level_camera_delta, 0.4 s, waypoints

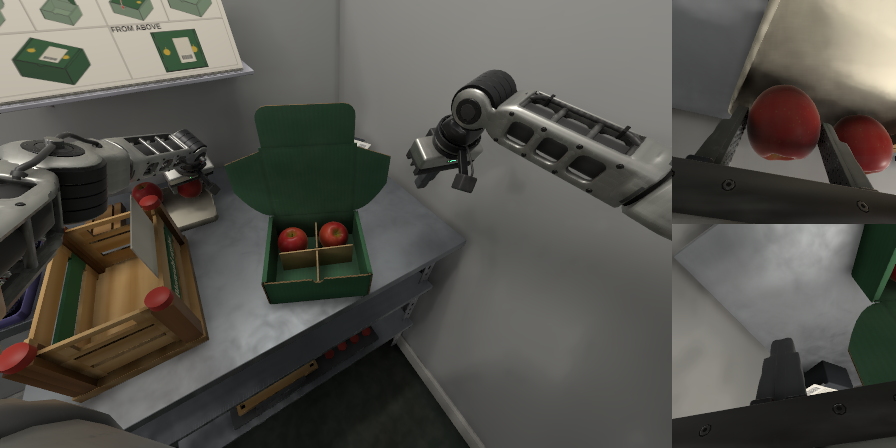R 182 324 439, -9 92 38, -97 2 -26, 0. L -429 450 598, -48 78 40, -71 -8 -70, 69. Base. Head 13 46. Camera 497, 0 72 70, 100 0 0

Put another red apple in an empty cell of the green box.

R500500500500500500504 L501491498501499499495 B500500500
